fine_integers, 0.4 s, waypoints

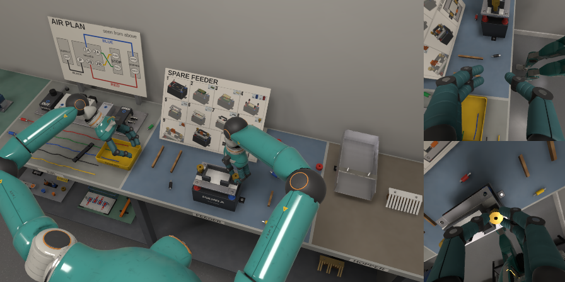R 510 -86 1010, 0 -1 -100, -48 -88 1, 15, tips 0 -16 145, 12 16 146, -12 17 146. L 482 286 1044, 5 -62 -78, -100 -9 1, 37, tips 0 27 145, 12 -27 147, -12 -26 147. Base. Camera -178 -278 2054, 59 23 -77, 33 -94 -3
51033,-8632,100973,30358,-7714,-4,1473,0,-1565,14519,1151,1560,14610,-1151,1675,14641,48183,28645,104427,19189,-17556,6690,3652,0,2713,14527,1151,-2671,14691,-1152,-2626,14685,0,0,0

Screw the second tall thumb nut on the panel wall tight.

51146,-8775,101015,24225,-19970,36,99,0,87,13760,1152,271,14121,-1152,295,14148,48157,28648,104455,19187,-17555,6688,3760,0,2798,14511,1151,-2681,14685,-1152,-2615,14691,-1,-5,-3
